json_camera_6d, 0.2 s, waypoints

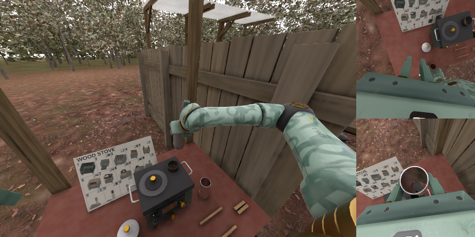R 3 59 568, -23 29 93, 95 -16 29, 58. L -345 158 233, 0 66 75, 100 0 0, 22. Base. Head -29 29. Camera 753, 0 -88 -48
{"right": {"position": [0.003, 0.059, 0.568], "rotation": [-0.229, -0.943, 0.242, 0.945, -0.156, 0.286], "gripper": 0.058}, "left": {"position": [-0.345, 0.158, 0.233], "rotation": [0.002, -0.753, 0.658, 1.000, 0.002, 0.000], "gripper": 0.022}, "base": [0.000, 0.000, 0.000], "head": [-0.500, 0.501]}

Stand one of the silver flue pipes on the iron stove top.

{"right": {"position": [-0.014, 0.110, 0.571], "rotation": [-0.297, -0.929, 0.222, 0.906, -0.201, 0.372], "gripper": 0.048}, "left": {"position": [-0.345, 0.158, 0.233], "rotation": [0.002, -0.753, 0.658, 1.000, 0.003, 0.000], "gripper": 0.022}, "base": [0.000, 0.000, 0.000], "head": [-0.502, 0.504]}
